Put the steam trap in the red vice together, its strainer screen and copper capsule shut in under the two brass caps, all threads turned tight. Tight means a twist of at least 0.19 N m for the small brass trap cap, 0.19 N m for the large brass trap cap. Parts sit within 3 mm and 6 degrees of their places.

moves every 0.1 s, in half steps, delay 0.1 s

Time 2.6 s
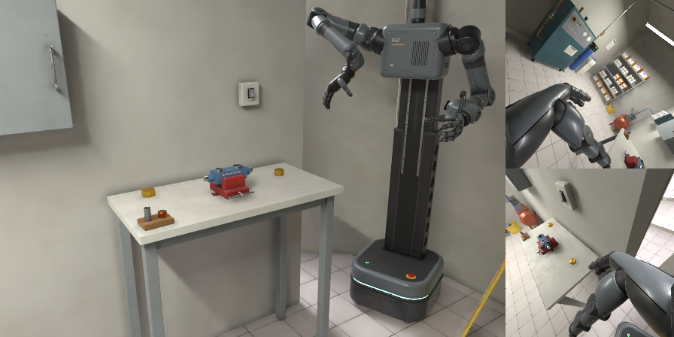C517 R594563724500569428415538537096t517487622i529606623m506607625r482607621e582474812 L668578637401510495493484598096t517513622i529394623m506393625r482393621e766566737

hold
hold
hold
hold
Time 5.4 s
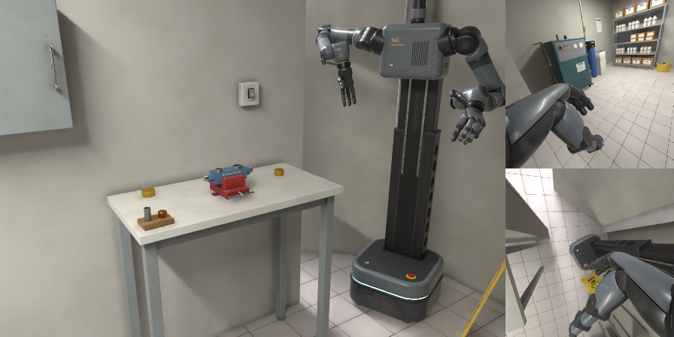C517 R608563748494566425544569557096t517487622i529606623m506607625r482607621e605496852 L686589625450586490507515599050t517487623i527420625m506420625r487460567e775561718

R516474502480562439500e602600542 L483514558508538514500i500499500m500499500r500500501
R517476496478558438500e614628526 L487506534505522510500r500499500
R521480491475554435500e623636501 L495502513
R523484485472548432500e631632476
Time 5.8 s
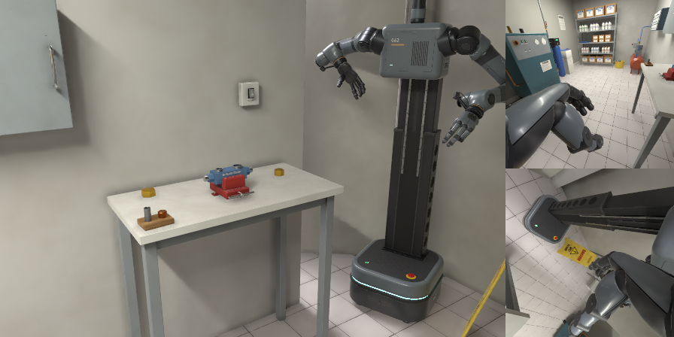C517 R613556749487559420589542516096t517487622i529606623m506607625r482607621e627517861 L682593639445583512536510593050t517487623i527420625m506420625r487460567e787549712

R527484480468542431500e626598466
R534484472463534428500e611558465
R538486467456528428500e604540462
R539486465454522434500e595534457
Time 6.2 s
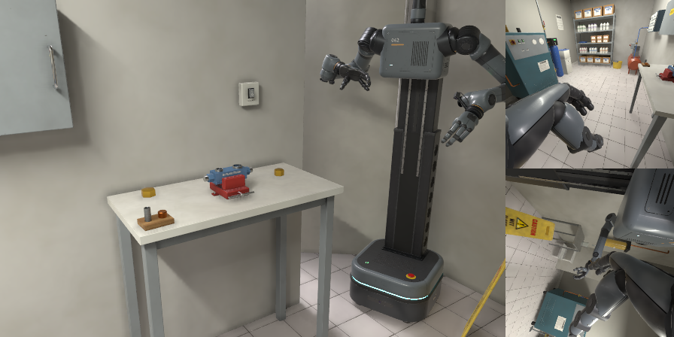C517 R620552743490541409596480480096t517487622i529606623m506607625r482607621e660540853 L682593639445582513536510593050t517487623i527420625m506420625r487459567e788549712

R539482465456516441500e584528452
R533484470464512453500
R524488477474508467500
R512492485483504483500
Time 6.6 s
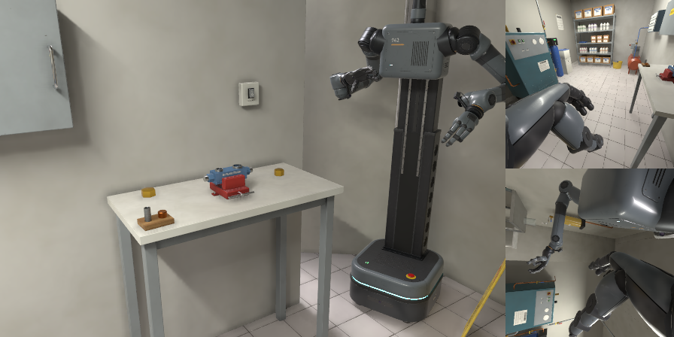C517 R627548737491518402578440482096t517487622i529606623m506607625r482607621e673544845 L682593639444582513536510593050t517487623i527420625m506420625r487459567e788549712

R504498495
R500500500498500499500
hold
hold
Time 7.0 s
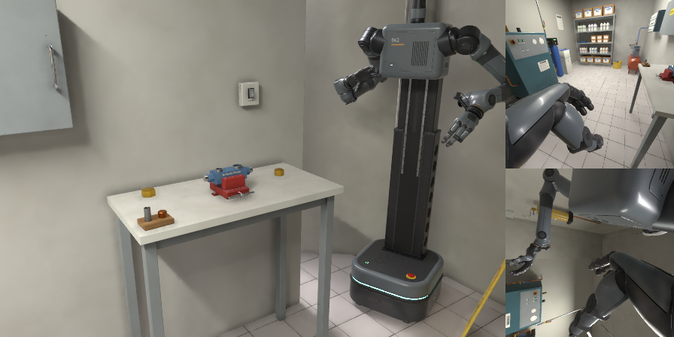C517 R629547735490511401573433485096t517487622i529606623m506607625r482607621e676545843 L682593639444582513536510593050t517487623i527420625m506420625r487459567e788549712

B502500501
L500500500 B506500504
B512500509
B519500516
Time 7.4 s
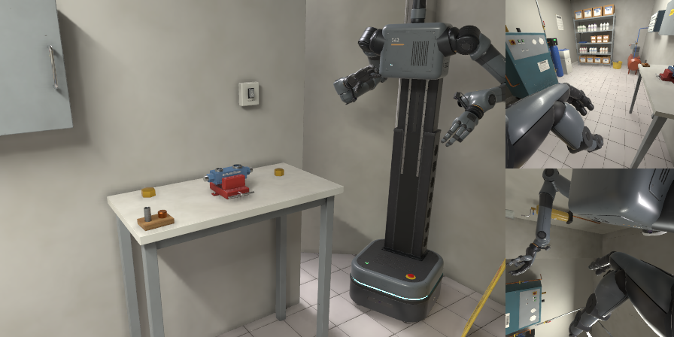C517 R628547734490511401573433486096t517487622i529606623m506607625r482607621e675545841 L681592638444582513536510593050t517487623i527420625m506420625r487459567e786549710

B525501523
L498502495 B531501530
B536502535
B542502538
